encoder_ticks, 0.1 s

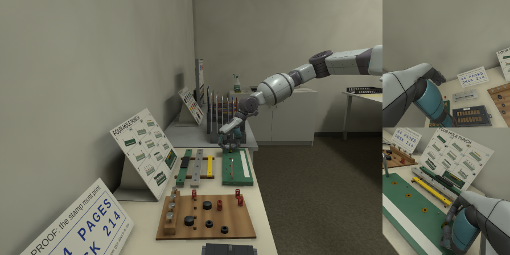R joints 120 92 -118 100 93 -29 2, 597 -601 35, -1 15 -99, 100 7 0, 3, tips 24 40 134, 27 71 136, 9 56 79. L joints 137 41 -72 99 77 -103 61, 725 149 589, 0 0 -100, -99 -12 0, 119, tips 22 14 152, 30 -130 154, 6 -130 154. Torso joints 449. Camera 868 541 479, -7 -96 -26, -100 8 -4
3412,3098,703,3189,3106,1724,2074,3,24,40,134,27,71,136,9,56,79,3602,2511,1233,3180,2918,880,2739,119,22,14,152,30,-130,154,6,-130,154,449

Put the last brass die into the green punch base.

3406,3093,698,3169,3196,1733,2008,0,25,46,132,28,66,133,9,56,79,3602,2512,1233,3180,2919,880,2739,119,22,14,152,30,-130,154,6,-130,154,449
